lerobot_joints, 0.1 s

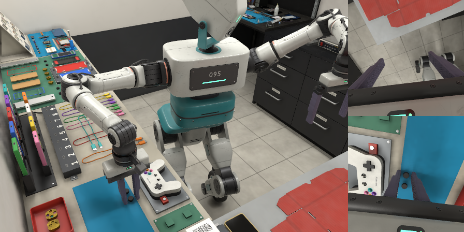R joints 116 66 -115 95 -80 88 14, 458 -402 21, 0 0 -100, 22 -97 0, 30. L joints -30 132 44 97 126 -92 33, 429 313 175, 0 0 -100, 0 -100 0, 128. Torso joints 208. Base. Camera 1082 -444 766, -78 23 -57, 28 96 0
{"right_j1.pos": 116.0, "right_j2.pos": 66.5, "right_j3.pos": -115.1, "right_j4.pos": 95.3, "right_j5.pos": -80.0, "right_j6.pos": 88.0, "right_j7.pos": 13.5, "right_grip.pos": 23, "left_j1.pos": -29.6, "left_j2.pos": 131.8, "left_j3.pos": 44.0, "left_j4.pos": 96.7, "left_j5.pos": 125.9, "left_j6.pos": -91.6, "left_j7.pos": 33.2, "left_grip.pos": 100, "t1.pos": 208.4, "forward.pos": 0.0, "left.pos": 0.0, "turn_left.pos": 0.0}

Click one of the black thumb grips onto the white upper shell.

{"right_j1.pos": 116.0, "right_j2.pos": 66.5, "right_j3.pos": -115.1, "right_j4.pos": 95.3, "right_j5.pos": -80.0, "right_j6.pos": 88.0, "right_j7.pos": 13.5, "right_grip.pos": 0, "left_j1.pos": -29.6, "left_j2.pos": 131.8, "left_j3.pos": 44.0, "left_j4.pos": 96.7, "left_j5.pos": 125.9, "left_j6.pos": -91.5, "left_j7.pos": 33.2, "left_grip.pos": 100, "t1.pos": 208.4, "forward.pos": -0.1, "left.pos": 0.0, "turn_left.pos": 0.0}
